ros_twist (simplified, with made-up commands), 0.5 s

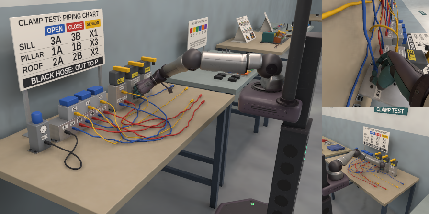R 765 47 33, 73 1 -69, 0 100 2, 3, tips 20 34 106, 19 58 108, 7 45 62, -10 44 56, -22 42 51. Base. Camera -213 1517 671, 45 -82 -37, -87 -49 2

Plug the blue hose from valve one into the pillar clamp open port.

twist: {linear: {x: 0.004, y: -0.004, z: -0.003}, angular: {x: 0.12, y: -0.01, z: 0.00}}
gripper: {position: 0.000}
thumb: {thumb_x: 0.000, thumb_y: 0.000, thumb_z: 0.000}
index: {index_x: 0.000, index_y: 0.000, index_z: 0.000}
middle: {middle_x: 0.000, middle_y: 0.000, middle_z: 0.000}
ring: {ring_x: 0.000, ring_y: 0.000, ring_z: 0.000}
little: {little_x: 0.000, little_y: 0.000, little_z: 0.000}
cmd_vel: {linear: {x: 0.000, y: 0.000}, angular: {z: 0.000}}
